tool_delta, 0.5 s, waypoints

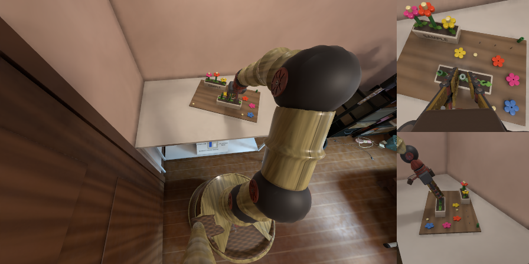R 216 634 654, 2 87 49, 100 1 -6, 22. Camera 730, 0 86 51, 100 0 0

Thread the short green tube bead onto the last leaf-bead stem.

R532502445500500500504
